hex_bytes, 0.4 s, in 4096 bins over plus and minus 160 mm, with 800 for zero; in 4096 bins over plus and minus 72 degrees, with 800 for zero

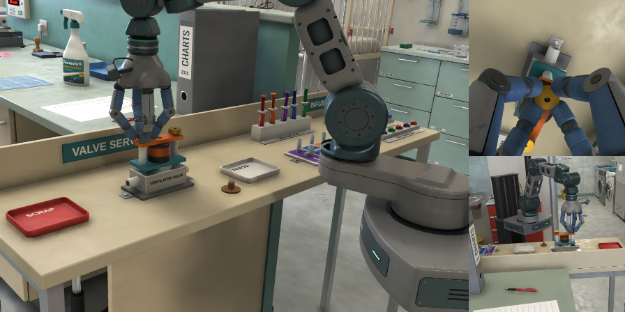R -168 305 998, 0 100 0, -37 0 93, 20, tips 0 -19 157, 20 0 157, 0 20 157, -19 0 157. Base. Camera 439, 2 33 94, 100 -6 0

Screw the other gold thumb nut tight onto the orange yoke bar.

7FF7F38048097F9DB4F79800800800800800800800800800800800800800800800
